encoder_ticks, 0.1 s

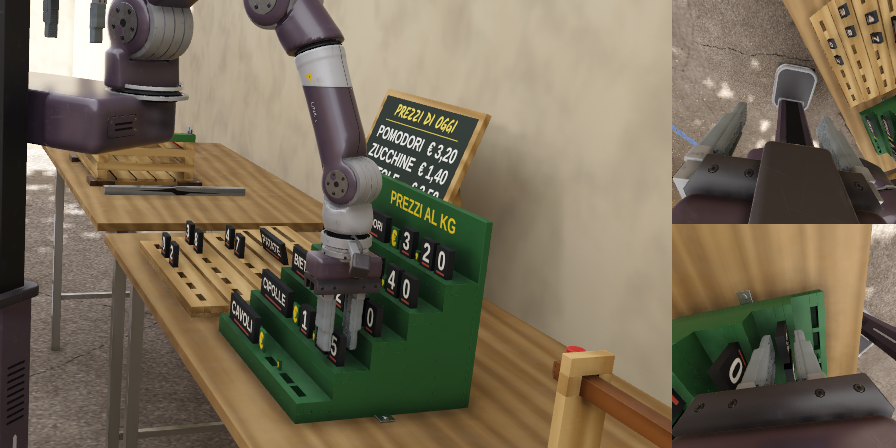R joints 104 42 56 57 0 24 -149, -40 -581 102, 0 -1 -100, -70 71 0, 28. L joints -9 -3 2 129 0 52 9, 316 146 455, 0 0 -100, 0 -100 0, 94. Torso joints 876. Base. Camera -1201 -1001 545, 91 34 -22, 37 -92 9
3236,2528,2689,2697,2052,2322,350,28,1944,2018,2069,3511,2048,2642,2152,94,876,0,0,2048

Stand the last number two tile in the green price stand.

3234,2525,2690,2699,2052,2322,351,28,1944,2019,2069,3511,2048,2642,2151,94,876,0,0,2048
